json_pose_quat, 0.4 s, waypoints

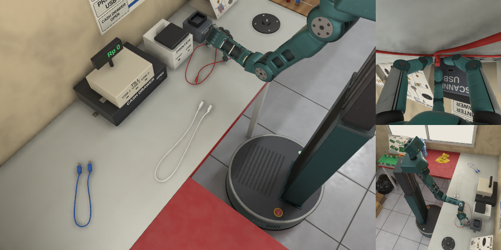R 538 -280 822, 58 -55 -60, 81 43 40, 26, tips 0 -21 153, 19 11 152, -19 11 152. Base. Camera 104 759 1918, 25 -43 -87, -89 -46 -3
{"arm": {"position": [0.538, -0.280, 0.822], "rotation": [0.445, 0.533, 0.717, -0.054], "gripper": 0.026, "thumb": [0.000, -0.021, 0.153], "index": [0.019, 0.011, 0.152], "middle": [-0.019, 0.011, 0.152]}, "base": [0.000, 0.000, 0.000]}

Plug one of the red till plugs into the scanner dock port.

{"arm": {"position": [0.538, -0.280, 0.819], "rotation": [0.443, 0.533, 0.719, -0.054], "gripper": 0.017, "thumb": [0.000, -0.017, 0.153], "index": [0.015, 0.009, 0.152], "middle": [-0.015, 0.009, 0.152]}}
